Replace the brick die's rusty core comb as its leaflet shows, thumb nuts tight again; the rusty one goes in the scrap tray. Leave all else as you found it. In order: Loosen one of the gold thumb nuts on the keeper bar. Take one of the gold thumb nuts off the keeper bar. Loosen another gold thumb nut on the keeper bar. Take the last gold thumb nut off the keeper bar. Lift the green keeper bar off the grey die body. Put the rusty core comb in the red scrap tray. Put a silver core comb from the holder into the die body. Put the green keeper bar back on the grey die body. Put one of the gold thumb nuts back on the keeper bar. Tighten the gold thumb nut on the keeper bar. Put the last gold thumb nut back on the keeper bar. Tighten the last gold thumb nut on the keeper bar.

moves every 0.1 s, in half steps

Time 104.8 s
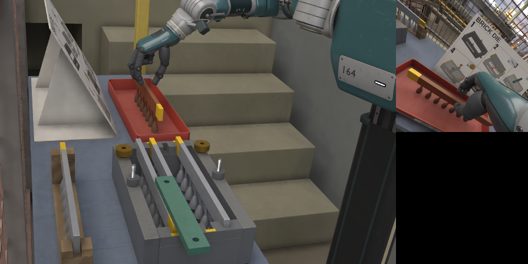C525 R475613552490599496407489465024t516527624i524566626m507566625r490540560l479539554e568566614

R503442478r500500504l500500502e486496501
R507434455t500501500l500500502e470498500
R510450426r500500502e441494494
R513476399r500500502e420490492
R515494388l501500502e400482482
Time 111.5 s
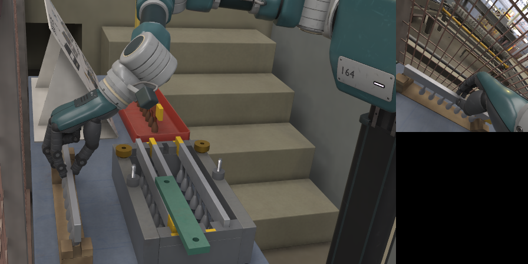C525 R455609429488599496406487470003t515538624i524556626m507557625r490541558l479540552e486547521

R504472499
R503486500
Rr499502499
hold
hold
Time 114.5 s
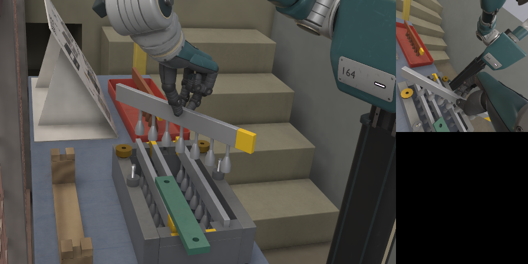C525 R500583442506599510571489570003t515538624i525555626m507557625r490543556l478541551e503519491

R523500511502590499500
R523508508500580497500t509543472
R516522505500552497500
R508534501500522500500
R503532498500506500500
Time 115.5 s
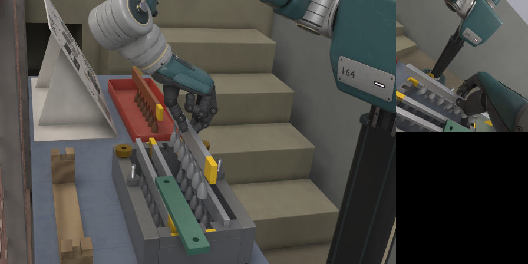C525 R503592443511599506595488530003t516538624i524556626m507556625r490543556l478541551e495523504

hold
R506504501503498500500
R508516501503496500500
R507528500503496500500
R504536499
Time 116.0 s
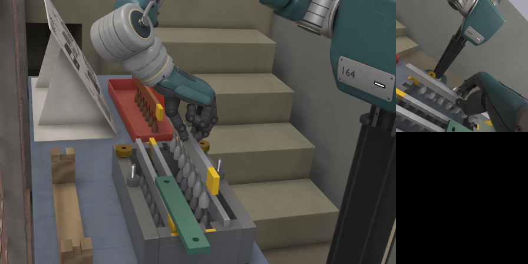C525 R504596443510599508594488531003t516538624i524556626m507556625r490543556l478541551e495525502

R503544500e488542494
R503542500
R501536502
R503526500
R504520499
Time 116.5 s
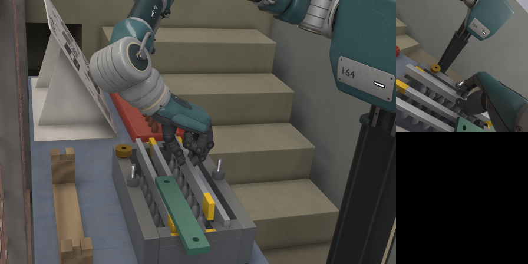C525 R504608444510599508594488531003t516538624i524556626m507556625r490543556l478541551e493533501

R503512498
R503502500
R503496500
hold
hold
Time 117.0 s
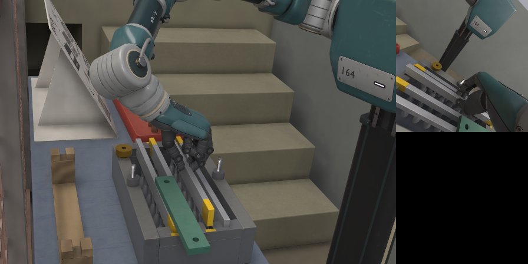C525 R504611444510599508594488532003t516538624i524556626m507556625r490543556l478541551e493535501

Rt506544472m498478486
hold
hold
R502492499
hold
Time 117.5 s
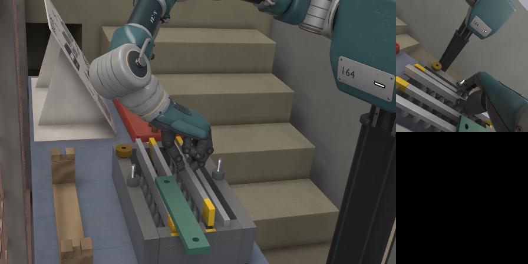C525 R504611443510599508594488532003t515538624i524556626m506556625r490543556l478541551e493535501

R503492498500498500500
hold
hold
hold
hold
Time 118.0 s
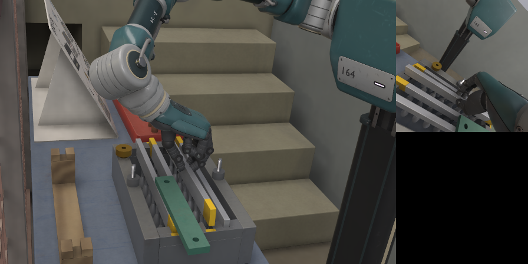C525 R504611443510599508594488532003t515538624i524556626m506556625r490543556l478541551e493535500

R501492502501502502500
R500494500
R500498500501502502500
R503502500
R503504500
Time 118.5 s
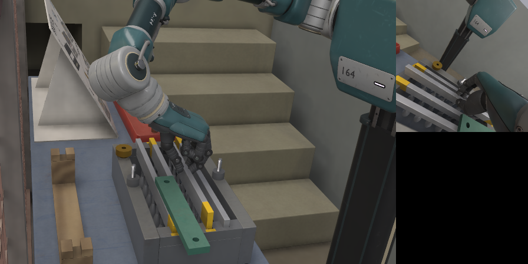C525 R503612443510599509594488531003t515538624i524556626m506556625r490543556l478541551e493535500

R504502499
hold
R503494500
hold
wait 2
R503496500
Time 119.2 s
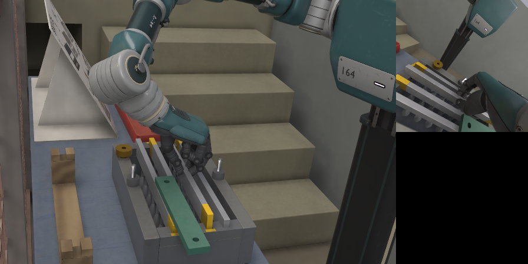C525 R503613443510599509594488531003t515538624i524556626m506556625r490543556l478541551e493536500

R503502500
R502504499
R503504498t506543473
R503504498
R503504500
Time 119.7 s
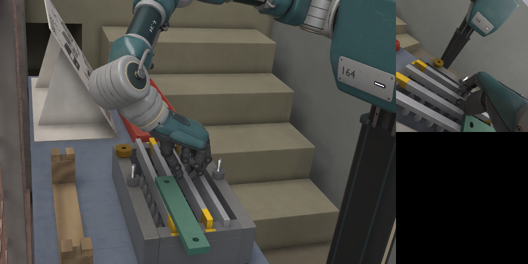C525 R503616443510599509594488531003t515538624i524556626m506556625r490543556l478541551e493538499

R503500500
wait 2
R503500500t502524490i497485494m499488494
Rt500501500i500499500m500499500
R503498500t500499500i500501500m500501500
Rt500499500i499502500m501502500
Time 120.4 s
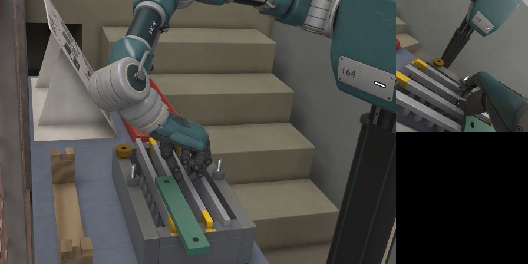C525 R503616443510599508594488531007t515535625i524557626m506557626r490543556l478541551e493538499

R501496502t500499499i499502499m500502499
R501494502t500498499i500502499m500503499
R503488500t500495500i500504500m500505500r500498504l500500502
R503482498i500503500r500499504l500499503
R504480499t500498501i500502500m500502500r500498507l501498506
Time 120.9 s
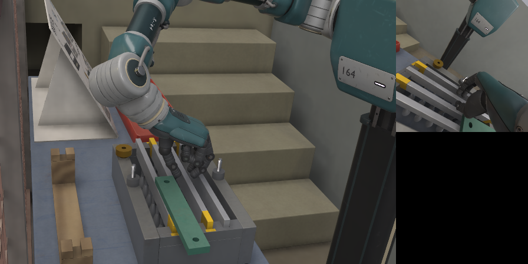C525 R503614443510599509594488531015t515532624i524562626m506562625r490542558l478541552e493537500

R503482500m500499500r500500504
Rt500501500i500499500r500500504l500500503
Rr500500502l500500502
Rr500500502l500500502
Rl501499502
R503496500t500497500i500503500m500503500r500500501
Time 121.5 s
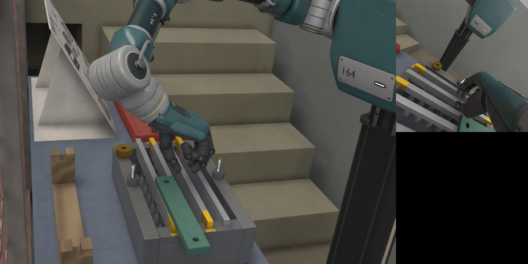C525 R503612443510599509594488531014t515532624i524561626m506561625r490541565l478539559e493536500

R503486500t500491500i500509500m500509500r500499501
R503472498500496500500t500486500i500514500m500514500
R504458492498480501500t500486500i500514500m500513500r500499501
R505454484498456501500t500491500e524480455
R506470474498428504500e537488426
